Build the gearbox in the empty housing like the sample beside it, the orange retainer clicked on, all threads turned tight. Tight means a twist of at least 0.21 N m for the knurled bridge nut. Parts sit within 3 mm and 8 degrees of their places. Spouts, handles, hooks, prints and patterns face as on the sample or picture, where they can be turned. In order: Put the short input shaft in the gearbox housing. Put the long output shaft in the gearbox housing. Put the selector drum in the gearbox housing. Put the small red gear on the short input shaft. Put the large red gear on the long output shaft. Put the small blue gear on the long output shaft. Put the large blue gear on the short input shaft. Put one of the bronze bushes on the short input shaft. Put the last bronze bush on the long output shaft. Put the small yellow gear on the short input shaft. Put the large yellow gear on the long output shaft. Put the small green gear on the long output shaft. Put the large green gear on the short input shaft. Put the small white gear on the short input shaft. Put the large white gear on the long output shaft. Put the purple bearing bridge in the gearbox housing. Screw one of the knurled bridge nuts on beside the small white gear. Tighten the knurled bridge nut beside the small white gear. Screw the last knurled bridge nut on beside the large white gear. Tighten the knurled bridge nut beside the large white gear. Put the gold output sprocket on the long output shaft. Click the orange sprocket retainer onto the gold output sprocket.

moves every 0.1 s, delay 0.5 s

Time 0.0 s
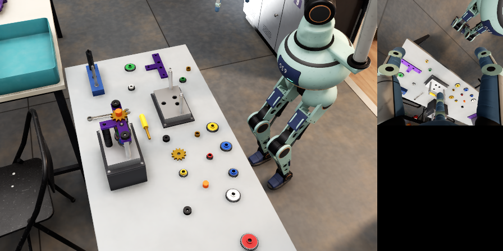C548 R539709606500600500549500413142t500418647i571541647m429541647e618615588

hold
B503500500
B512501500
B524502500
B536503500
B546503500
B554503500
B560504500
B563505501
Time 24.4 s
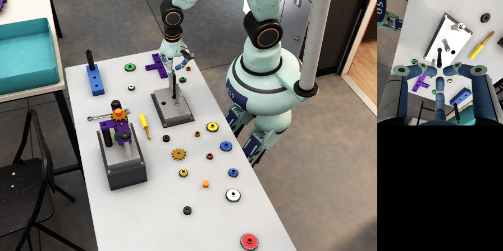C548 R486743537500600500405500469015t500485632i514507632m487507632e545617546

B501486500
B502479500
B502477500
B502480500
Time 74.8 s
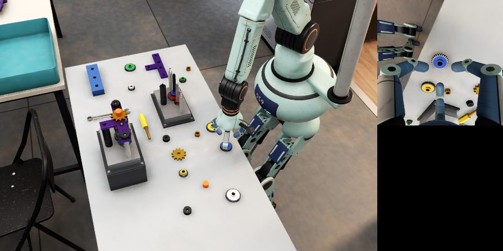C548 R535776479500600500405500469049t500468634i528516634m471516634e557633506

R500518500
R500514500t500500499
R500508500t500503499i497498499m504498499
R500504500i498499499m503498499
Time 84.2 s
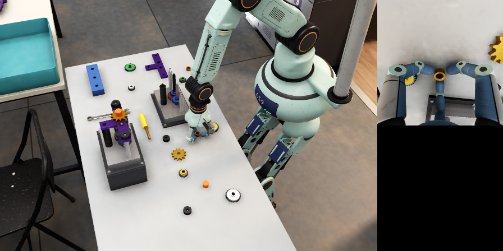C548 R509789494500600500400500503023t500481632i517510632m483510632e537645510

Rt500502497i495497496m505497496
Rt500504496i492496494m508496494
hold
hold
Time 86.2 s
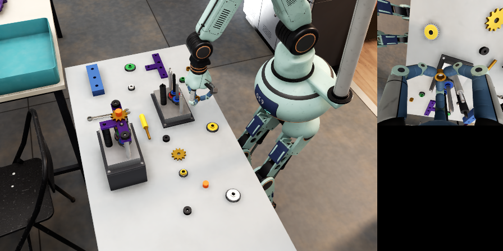C548 R507756516499600500401499485016t500484631i514508632m486508632e558624531

R487513504
R496510500501499501500
hold
hold
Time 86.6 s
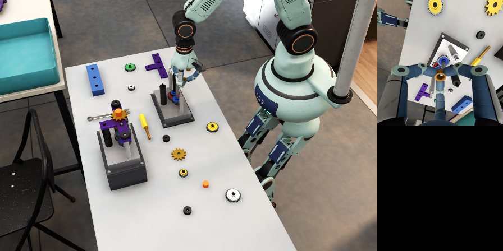C548 R492748527501600500404500471016t500484631i514508632m486508632e555625534

hold
R500503500
R501507500
R501508500
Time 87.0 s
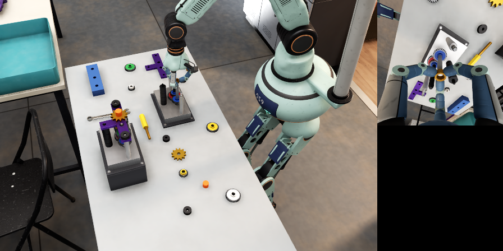C548 R489752527500600500405500469016t500484631i514508632m486508632e551627534

R500508500
R500514500
R500520500
R499525500
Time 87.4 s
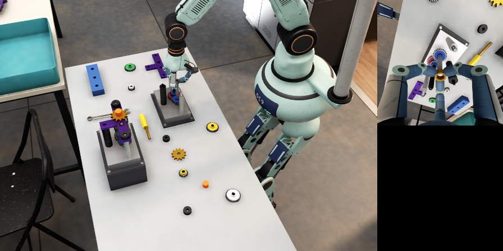C548 R489753528500600500405500469016t500484631i514508632m486508632e550628534

R500526500
R500522500
R500515500t500503499i494497497m505497497
R500508500t500501500i498499499m502499499
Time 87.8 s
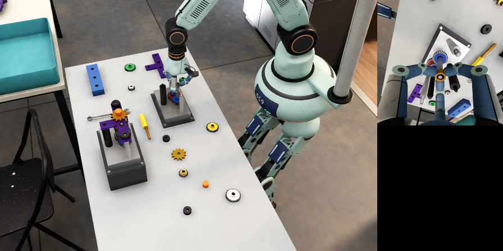C548 R489759528500600500405500469016t500484631i514508632m486508632e546630533

Rt500499500i501501500m499501500
Rt500497500i503502500m497502500
Rt500496500i503502500
hold
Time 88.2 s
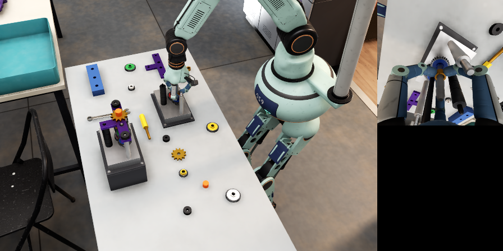C548 R489768528500600500405500469016t500484631i514507632m486508632e540635532

Rm498501500
Ri501501500
hold
Rt500499501m499501501
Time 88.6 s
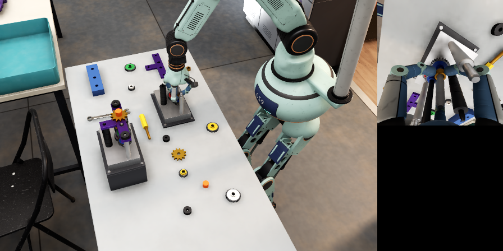C548 R489769528500600500405500469021t500481632i516509632m484509632e540635532

hold
Ri501501501
hold
R500498500
R500489501
R501476501t500499500i501500500m499501500
R501462501
R501453502
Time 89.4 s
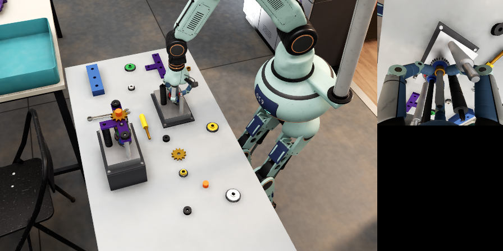C548 R489769528500600500405500469026t500479633i518511633m482510633e540635532

R502454510
R504462520
R506478533
R507493543
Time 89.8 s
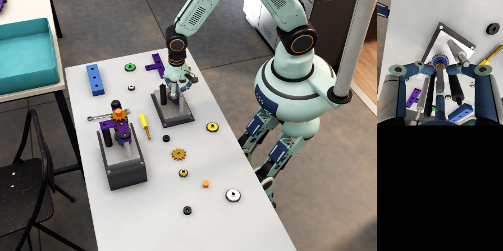C548 R489756528500600500405500469028t500478633i519511633m481511633e546630534

R508507548
R508516549
R508522548
R508526546
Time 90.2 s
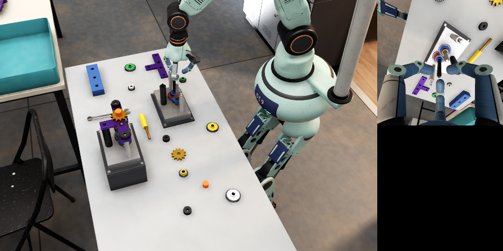C548 R491743536499600500405499469028t500478633i519511633m481511633e558623538

R508529545
R508530544
R507532543
R507533542
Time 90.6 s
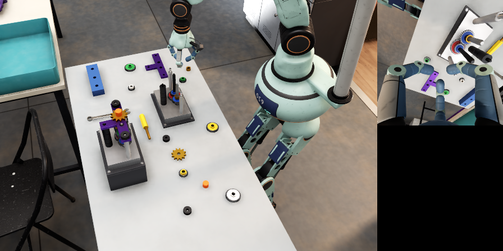C548 R495749557500600500405500469028t500478633i519511633m481511633e555624544

R506532538
R506530533
R504525521
R501517509
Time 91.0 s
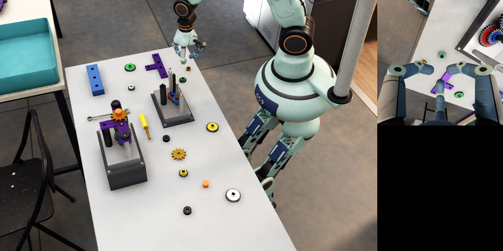C548 R499762576500600500405500469028t500478633i519511633m481511633e547629554

R500508502
R500502500500500500500
hold
hold
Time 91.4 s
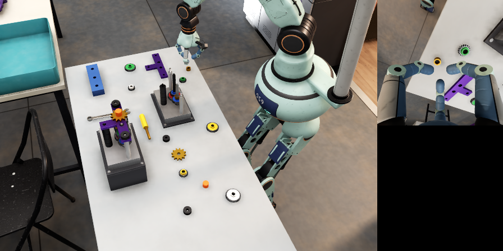C548 R501774590500600500405500469029t500478633i519511633m481511633e539637564

R500510500
R501521500
R500526500
R500525500
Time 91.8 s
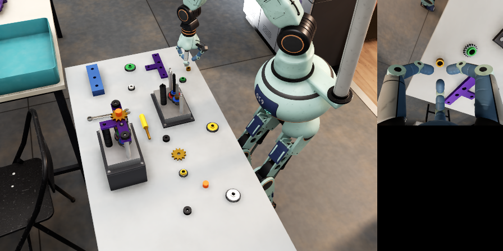C548 R501777591500600500405500469029t500478633i519511633m481511633e537638565

R500518500
R500510500
hold
Ri500501500
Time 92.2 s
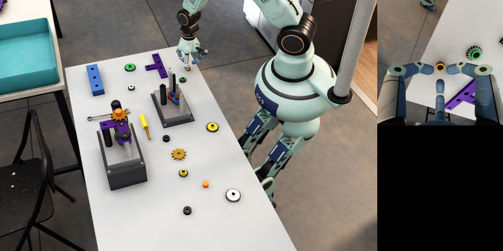C548 R501784591500600500405500469029t500478633i519511633m481511633e533643567

Rt500505500i496498500m504498500
hold
hold
Rt500503500i496498500m504498500
